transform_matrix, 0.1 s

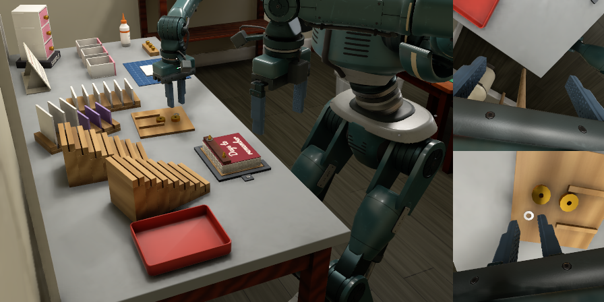R 353 -365 852, -1 0 -100, 100 9 -1, 26. L 432 158 1041, 0 1 -100, -98 -22 -1, 110. Base. Camera 1005 795 1464, -50 -70 -51, -82 58 0
right matrix: -0.093 0.996 -0.009 0.353 0.996 0.093 -0.001 -0.365 0.000 -0.009 -1.000 0.852; gripper: 0.026
left matrix: 0.216 -0.976 0.004 0.432 -0.976 -0.216 0.007 0.158 -0.006 -0.005 -1.000 1.041; gripper: 0.110
base: 0.000 0.000 0.000

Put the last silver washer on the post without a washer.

right matrix: -0.082 0.997 -0.002 0.353 0.997 0.082 -0.004 -0.365 -0.004 -0.002 -1.000 0.848
left matrix: 0.216 -0.976 0.004 0.432 -0.976 -0.216 0.008 0.158 -0.007 -0.005 -1.000 1.041
